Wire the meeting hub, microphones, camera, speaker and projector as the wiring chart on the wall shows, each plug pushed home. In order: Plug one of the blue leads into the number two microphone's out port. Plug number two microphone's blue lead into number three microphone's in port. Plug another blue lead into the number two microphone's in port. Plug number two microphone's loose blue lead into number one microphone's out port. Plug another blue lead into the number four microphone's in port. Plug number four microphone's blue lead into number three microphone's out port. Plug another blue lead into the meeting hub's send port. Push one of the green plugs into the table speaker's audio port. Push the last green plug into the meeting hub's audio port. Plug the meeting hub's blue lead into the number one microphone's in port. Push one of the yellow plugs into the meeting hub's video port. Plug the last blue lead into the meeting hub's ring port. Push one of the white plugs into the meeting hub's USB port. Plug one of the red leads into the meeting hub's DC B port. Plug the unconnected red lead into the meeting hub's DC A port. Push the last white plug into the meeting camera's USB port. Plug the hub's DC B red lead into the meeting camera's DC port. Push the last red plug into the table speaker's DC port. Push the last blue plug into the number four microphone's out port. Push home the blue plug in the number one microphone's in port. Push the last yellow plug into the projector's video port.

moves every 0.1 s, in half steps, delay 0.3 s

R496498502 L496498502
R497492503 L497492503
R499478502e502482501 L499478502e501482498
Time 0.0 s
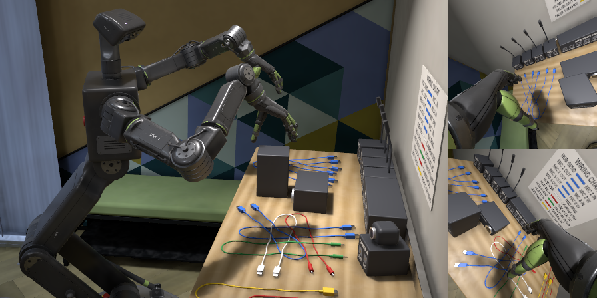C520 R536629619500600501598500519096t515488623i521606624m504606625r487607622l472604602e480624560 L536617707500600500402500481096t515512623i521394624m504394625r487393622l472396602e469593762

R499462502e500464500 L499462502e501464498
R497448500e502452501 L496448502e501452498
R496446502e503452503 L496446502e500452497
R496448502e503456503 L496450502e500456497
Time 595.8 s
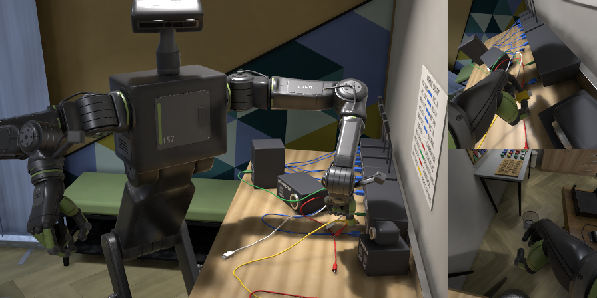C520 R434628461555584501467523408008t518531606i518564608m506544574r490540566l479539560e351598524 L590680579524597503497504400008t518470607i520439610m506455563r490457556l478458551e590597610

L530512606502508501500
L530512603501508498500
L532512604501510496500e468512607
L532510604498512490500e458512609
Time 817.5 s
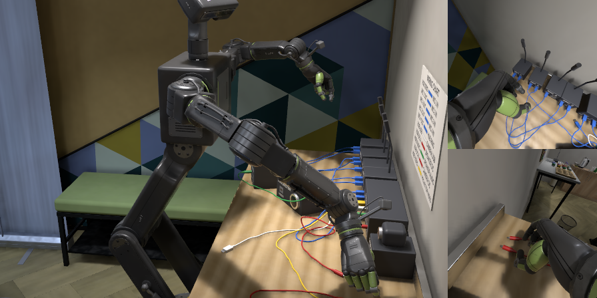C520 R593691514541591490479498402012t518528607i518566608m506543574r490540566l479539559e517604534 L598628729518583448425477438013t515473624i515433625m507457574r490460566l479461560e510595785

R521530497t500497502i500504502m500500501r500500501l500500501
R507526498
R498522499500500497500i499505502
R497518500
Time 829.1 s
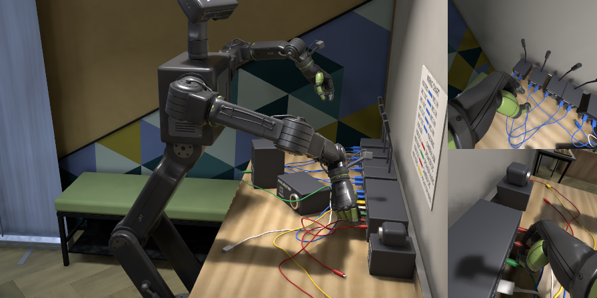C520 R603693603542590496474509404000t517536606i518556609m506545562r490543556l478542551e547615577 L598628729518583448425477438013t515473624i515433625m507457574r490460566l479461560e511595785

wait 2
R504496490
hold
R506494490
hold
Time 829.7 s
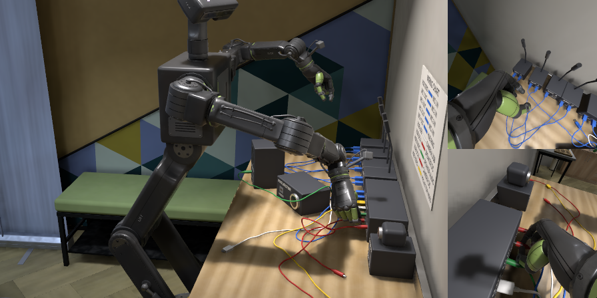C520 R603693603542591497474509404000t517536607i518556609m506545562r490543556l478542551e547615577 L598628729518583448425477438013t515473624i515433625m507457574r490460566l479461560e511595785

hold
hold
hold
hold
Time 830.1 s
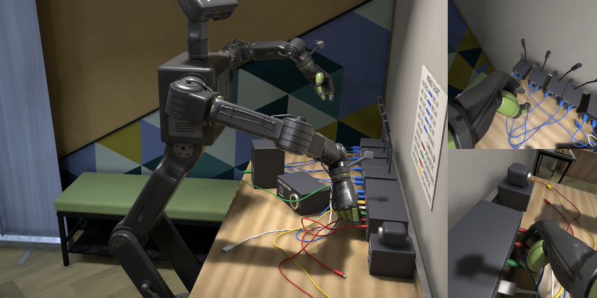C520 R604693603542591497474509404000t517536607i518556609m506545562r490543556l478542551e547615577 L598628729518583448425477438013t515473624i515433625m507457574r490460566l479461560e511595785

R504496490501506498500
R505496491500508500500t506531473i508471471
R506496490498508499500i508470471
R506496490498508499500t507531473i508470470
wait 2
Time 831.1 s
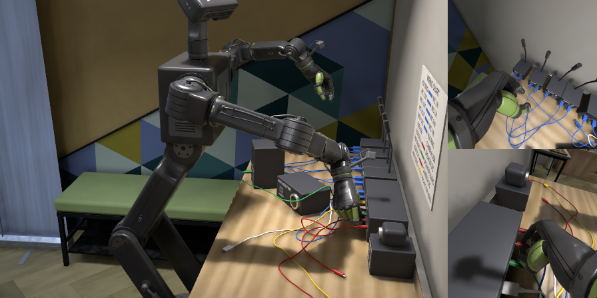C520 R604692603542591495469509405000t515537606i518557609m506545562r490543556l478542551e547615579 L598628729518583448425477437013t515473624i515433625m507457574r490460566l479461560e511595785

R510496488500508500500
hold
hold
hold
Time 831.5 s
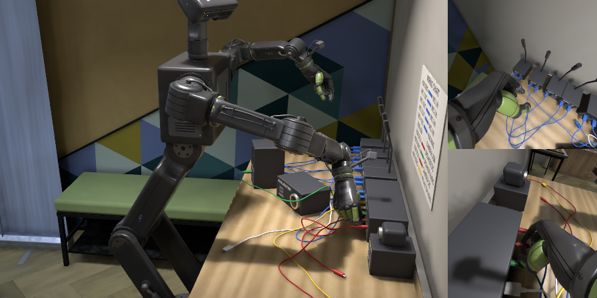C520 R605692603542591493466509406000t515537606i518557608m506545562r490543556l478542551e547616580 L598628729518583448425477438013t515473624i515433625m507457574r490460566l479461560e511595785

R505496488500506497500
R508496488
R509496489500508500500
R509496489
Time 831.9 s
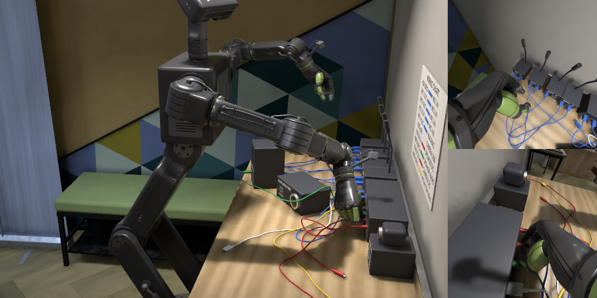C520 R605693603542591493465509407000t515537606i518557608m506545562r490543556l478542551e547616581 L598628729518583448425477437013t515473624i515433625m507457574r490460566l479461560e511595785

R509496489498506499500
hold
hold
R510496488t509531473i509468471
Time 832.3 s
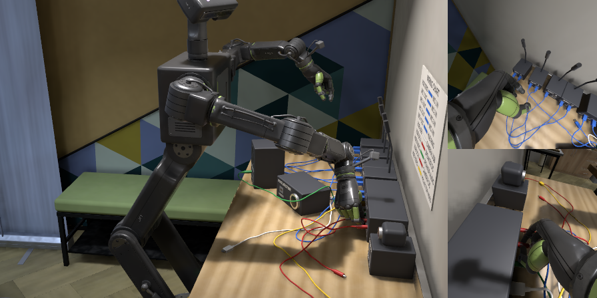C520 R606693603541591492461509408000t514538606i518558608m506545562r490543556l478542551e547616582 L598628729518583448425477438013t515473624i515433625m507457574r490460566l479461560e511595785

R510496488498506499500
R513496488498508499500
R513496488
R512496486498504499500
hold
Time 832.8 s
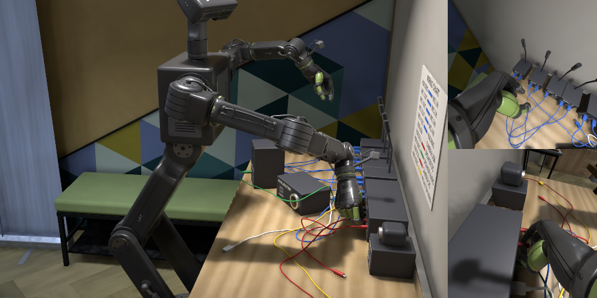C520 R606692603541591491460509409000t514539606i518558609m506545562r490543556l478542551e548617583 L598628729518583448425477438013t515473624i515433625m507457574r490460566l479461560e511595785

hold
R506496490498494499500t509527476i508468473m500500501r500500501l500500501
R501496493498486499500t507516488i505479486m500499505r500500503
R498496496498484499500t505500498i501495496m500501508r500498507l501499504
R497494497498488499500t504494500i500502499m500499510r500497508l501498505
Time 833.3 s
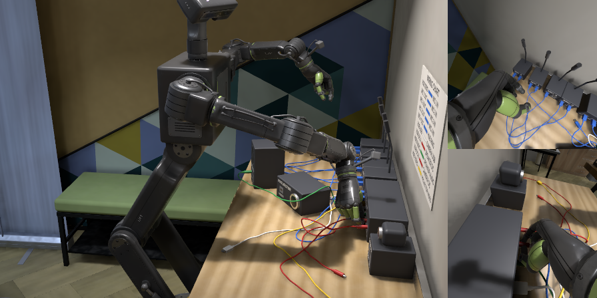C520 R606692603541591491458510410000t513540606i518559609m506545562r490543556l478542551e548617584 L598628729519583448425477437013t515473624i515433625m507457574r490460566l479461560e511595785

R497490500t504494500i500504499r500498506
R497488500t502495501r500499503
R494482500m500500502r500500502l500500502
R490474499500498500500t500500501m500500501
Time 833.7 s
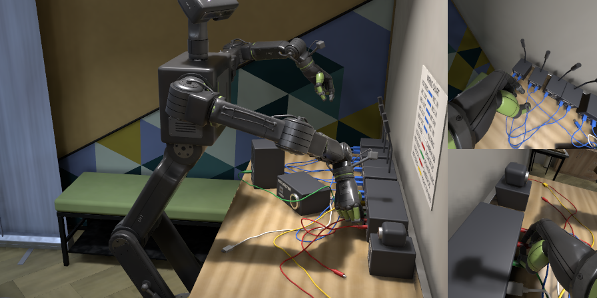C520 R606692603543590494467509406000t516536606i518558608m506545570r490541562l479541555e547616580 L598628728518583448425477438013t515473624i515433625m507457574r490460566l479461560e511595785

R480472501500496500500l500500502
R470474504500494500500i500499501
R468480504500494500500
R472486502500494500500l500499501
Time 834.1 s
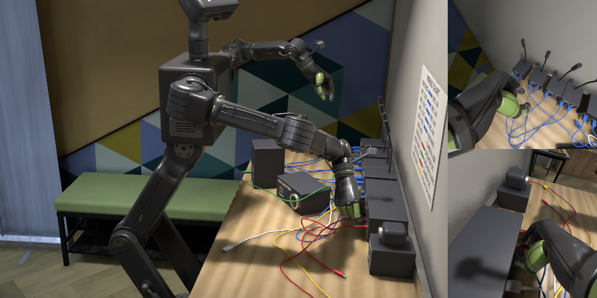C520 R605689603543590494469509405006t518532607i518562607m506544574r490540566l479540558e547613579 L598629729518583448425477438013t515473624i515433625m507457574r490460566l479461560e510595785

hold
hold
hold
hold
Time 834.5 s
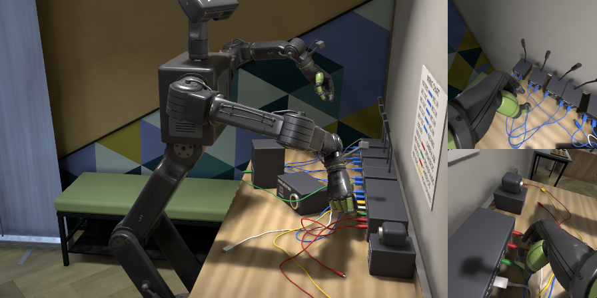C520 R599685604543590496473509404005t518532607i518561608m506544574r490540566l479540559e547610574 L598628729518583448425477438013t515473624i515433625m507457574r490460566l479461560e510595785

R496498499
hold
hold
R498498499
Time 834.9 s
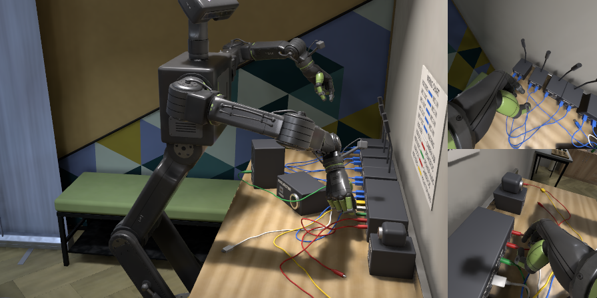C520 R599685605543590496473509404005t518533607i518561608m506544574r490540566l478539559e547610574 L598628729518583448425477438013t515473624i515433625m507457574r490460566l479461560e510595785

R499498502
R500500516499498502500
R502500531496498502500
R505500544493496502500
R503500548493496502500
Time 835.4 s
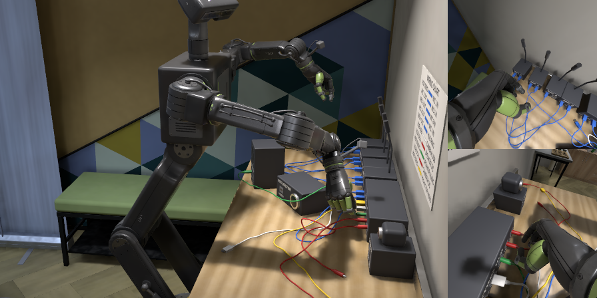C520 R599685605543590496473509404005t518533607i518561608m506544574r490540566l478539559e547610574 L598628729518583448425477438013t515473624i515433625m507457574r490460566l479461560e510595785

R505500549493496502500
R505500549492494501500e504518556
R503500542492494501500e499528550
R501500533e497526537
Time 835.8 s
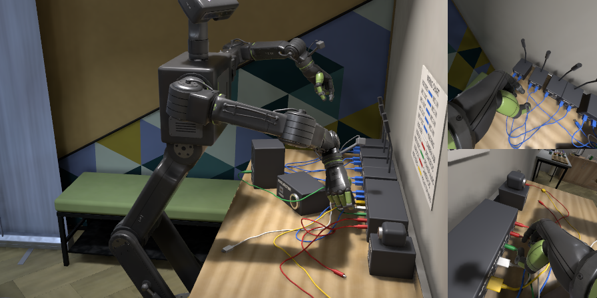C520 R600685615541591493476504403005t518533607i518561608m506544574r490540566l478539559e549612583 L598628729518583448425477437013t515473624i515433625m507457574r490460566l479461560e510595785

R500500518e497516521
hold
hold
hold
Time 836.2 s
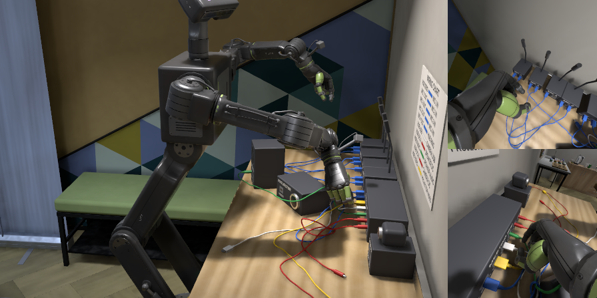C520 R601686623541591490479499402005t518533607i518561608m506544574r490540566l478539559e549616593 L598628729518583448425477437013t515473624i515433625m507457574r490460566l479461560e510594785

hold
hold
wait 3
R498498496
hold
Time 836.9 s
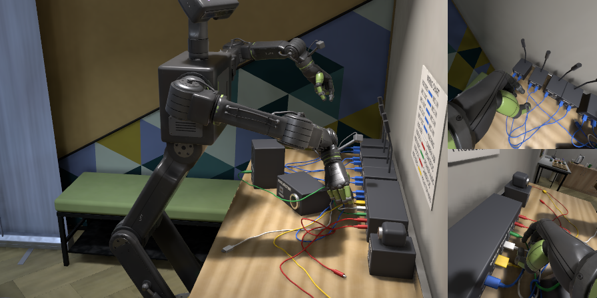C520 R601686623541591490479499402005t518533607i518561608m506544574r490540566l478539559e549617594 L598628729518583448425477438013t515473624i515433625m507457574r490460566l479461560e510594785

hold
R497496500
R495492490499498502500t498488499i498512499
R494486476500496500500t497485500i498515499e498500472
R491478452502494501500e494492442
R483468427502492501500t499494500i499506500
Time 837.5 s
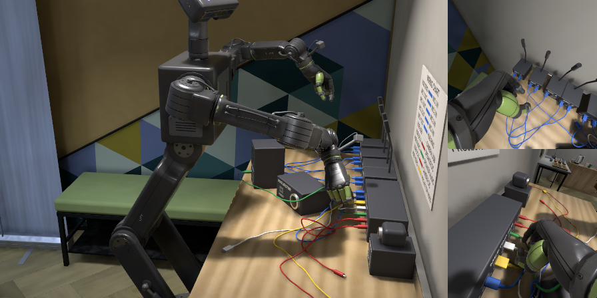C520 R601686623541591490479499402005t518533607i518561608m506544574r490540566l478539559e549617594 L598628729518583448425477438013t515473624i515433625m507457574r490460566l479461560e510594785

R479462411502490501500
R477464401503488500500t501499500
R474470398503488500500
R471476396502488501500
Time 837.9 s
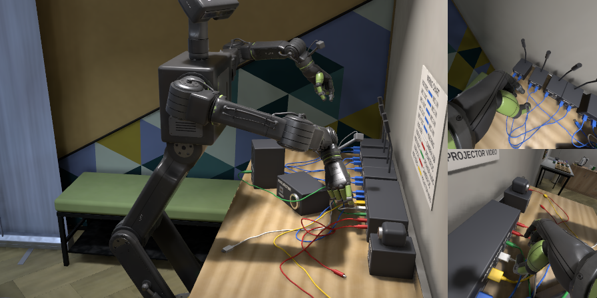C520 R600681614541591492483499401026t515518607i516576607m506544574r490540566l478539559e548614582 L598628729518583448425477438013t515473624i515433625m507457574r490460566l479461560e510594785

R471484396502488501500
R473494394501488498500
R477508392500488500500
R481522396499490502500
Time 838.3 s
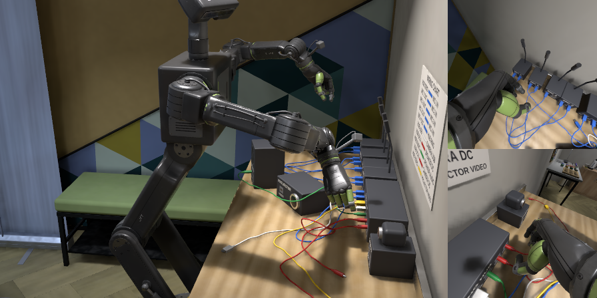C520 R595675593541591498492501400027t516517607i516576608m506544574r490540566l478539559e540606559 L598628729518583448425477438013t515473624i515433625m507457574r490460566l479461560e510594785

R486538400497490503500
R491556410499488504500
R497568424499490504500
R506572441497492503500
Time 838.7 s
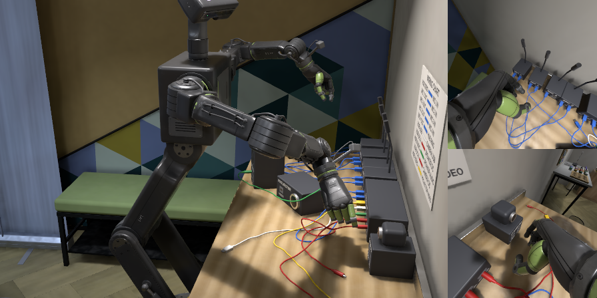C520 R590677570541591502501501400027t516517607i516576608m506544574r490540566l478539559e526603542 L598628729518583448425477438013t515473624i515433625m507457574r490460566l479461560e510594785

R508566460
R509548481499498502500
R505528494
hold
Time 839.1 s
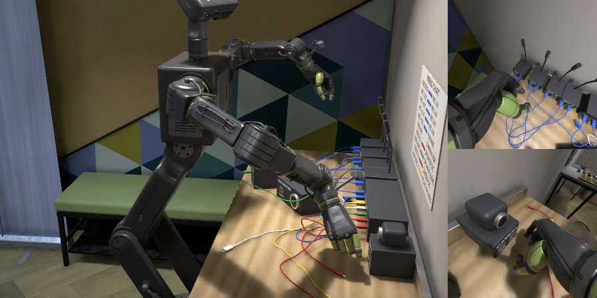C520 R590691554538593503508500400027t516517607i516576608m506544574r490540566l478539559e519607537 L598628729518583448425477437013t515473624i515433625m507457574r490460566l479461560e510594785

R497500500
hold
hold
hold
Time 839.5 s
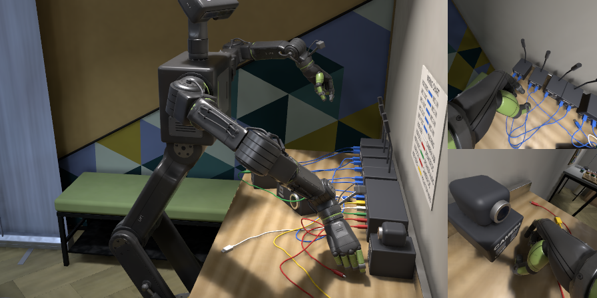C520 R591698552537593503509500400027t516517607i516576608m506544574r490540566l478539559e520611538 L598628729518583448425477437013t515473624i515433625m507457574r490460566l479461560e510594785

R507500501500502500500
R516502503501508498500
R518500507500516497500
R515498510498522499500
R514498512500524500500
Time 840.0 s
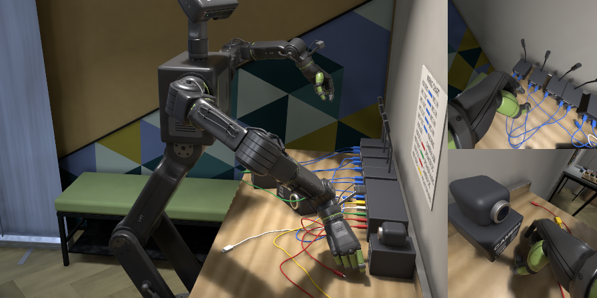C520 R592698552537593503509500400027t516517607i516576608m506544574r490540566l478539559e521611539 L598628729518583448425477437013t515473624i515433625m507457574r490460566l479461560e510594785

R512498510500526500500
R512498508500524500500
R513498506500520500500
R513498503500512500500
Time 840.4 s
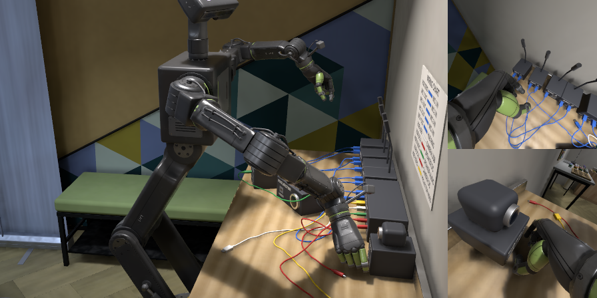C520 R596699554538593498494500400027t516517607i516576608m506544574r490540566l478539559e526614544 L598628729518583448425477437013t515473624i515433625m507457574r490460566l479461560e510594785

R511498499
R510498498501502498500t502499500
hold
Rt503499500
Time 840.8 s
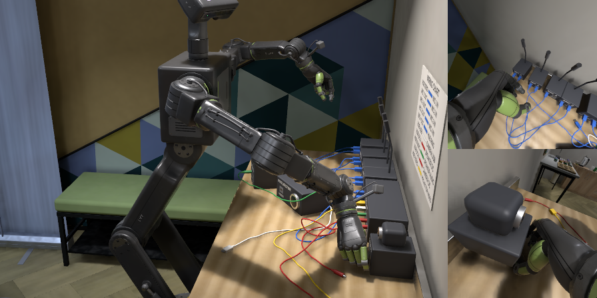C520 R598699555536593492480500402027t514518606i516576608m506544574r490540566l478539559e530616549 L598628729518583448425477438013t515473624i515433625m507457574r490460566l479461560e510594785

Rt504498500
Rt505498500
Rt506498500
hold
Rt507498500
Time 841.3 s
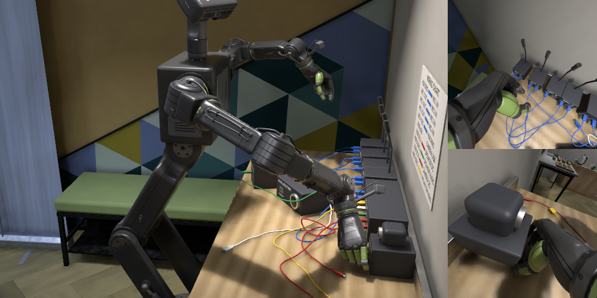C520 R598699555536593492479500402027t513518606i516577607m506544574r490540566l478539559e531616550 L598628729518583448425477438013t515473624i515433625m507457574r490460566l479461560e510594785

hold
R505496497t505504500i501495500
R497484500t503504500
R486468504500504500500
R467446508500516500500t501503500i500496500
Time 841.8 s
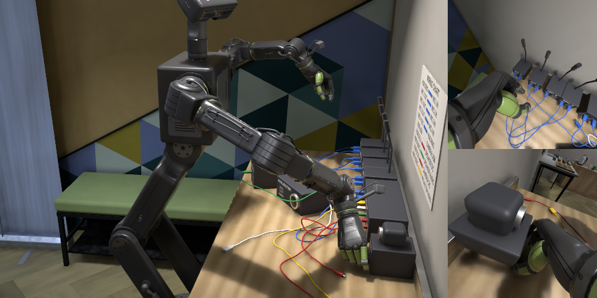C520 R598699555536593492479500402027t514518606i516576607m506544574r490540566l478539559e531616550 L598628729518583448425477438013t515473624i515433625m507457574r490460566l479461560e510594785

R447432515500530500500t500502500
R441428523502542501500
R441434526502550504500t500504499i501494498m500500499e510476504
R441448526502554504500t501517494i503482492m500500497r500500497l501500498e516476512
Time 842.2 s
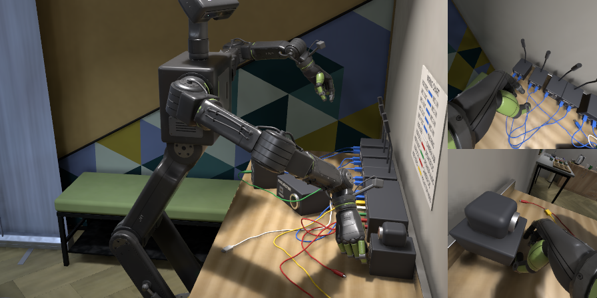C520 R595693556536593490474500403020t517522606i517571607m506544574r490540566l478539559e530613547 L598629729518583448425477437013t515473624i515433625m507457574r490460566l479461560e510594785

R438462526500556503500t500504499i501495499m500500499r500500499l501500500e515470510
R431474525502556501500t500497502i499506503m500500501r500500501e512468508
R425484522503556503500i498512505l500500501e506474502
R422492523503556503500t500495502e501474498
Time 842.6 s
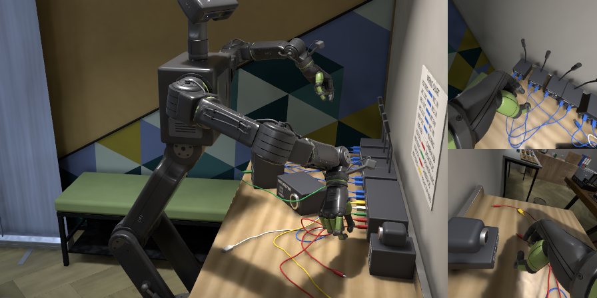C520 R583679561529593480443500418010t517528605i518563605m506544573r490540565l479539559e531608547 L598628729518583448425477438013t515473624i515433625m507457574r490460566l479461560e510595785

R418502521502558504500t500498500e498478496
R415506522505558504500e498476496
R415510522506558502500e488478484
R415512522504558501500e477496475
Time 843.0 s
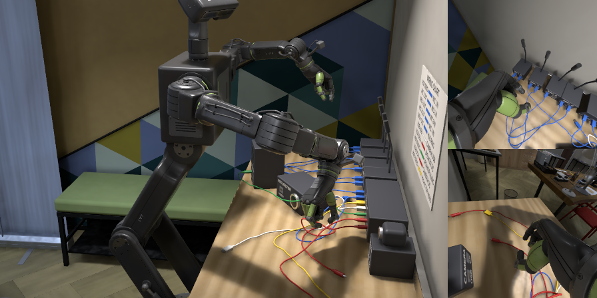C520 R567676566518594471415500447015t517526607i517569608m506543574r490540566l479539559e532602547 L598628729518583448425477438013t515473624i515433625m507457574r490460566l479461560e510595785

R414514520502556501500
R416512517502556501500
R417514516499556502500
R420514516497556503500
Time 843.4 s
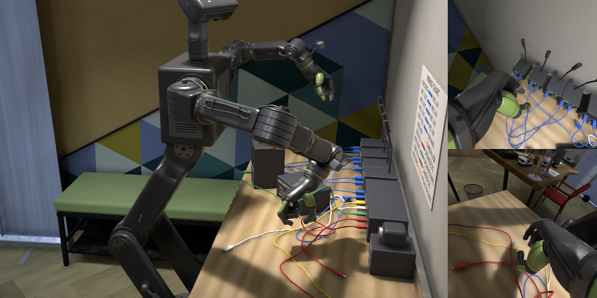C520 R549678571504595468401499486016t517525606i517569608m506543574r490540566l479539559e529599544 L598629729518583448425477438013t515473624i515433625m507457574r490460566l479461560e510595785

R424516514496556502500
R427516511493556502500
R430518508492554503500
R434524506492552506500
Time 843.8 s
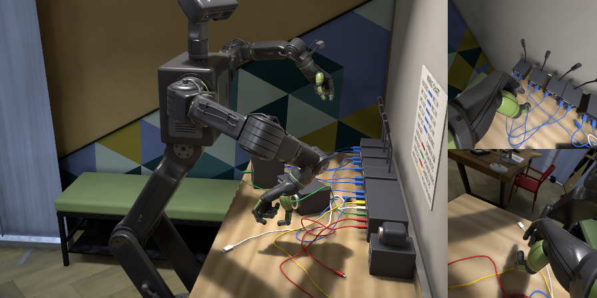C520 R532681575490594468404498526016t517525606i517569608m506543574r490540566l479539559e521602537 L598628729518583448425477438013t515473624i515433625m507457574r490460566l479461560e510595785

R442530506493546505500
R459532504496532505500
R477530502499516502500
R490518499500506500500
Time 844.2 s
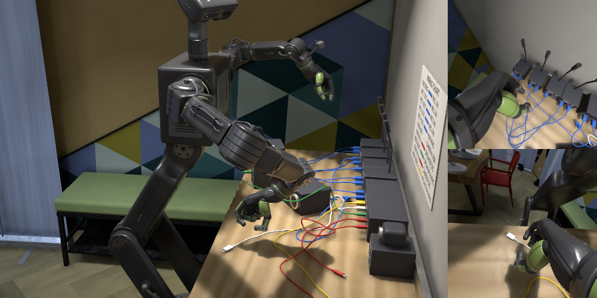C520 R517685577475592470422499562016t517525606i517569608m506543574r490540566l479539559e510605530 L598628729518583448425477438013t515473624i515433625m507457574r490460566l479461560e510595785

hold
R498498499500500500500
hold
hold
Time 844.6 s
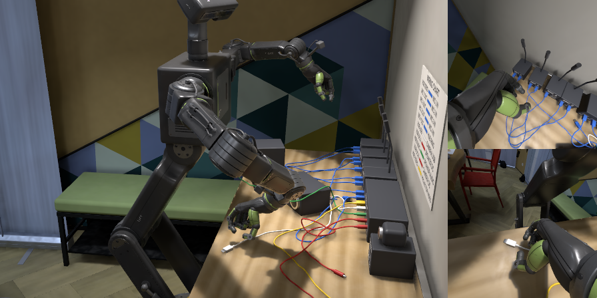C520 R511691578468591472432499574016t517525606i517569608m506543574r490540566l479539559e505608528 L598628729518583448425477437013t515473624i515433625m507457574r490460566l479461560e511595785

R495488503
R489480506
R486484507
R485494505
R489506504
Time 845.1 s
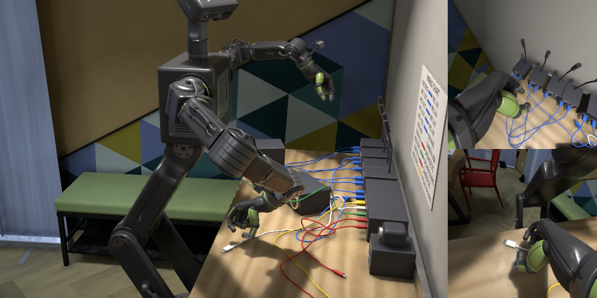C520 R510689579468591472432499574016t517525606i517569608m506543574r490540566l479539559e505608528 L598628729518583448425477438013t515473624i515433625m507457574r490460566l479461560e511595785

R494516500
hold
R498504499
hold
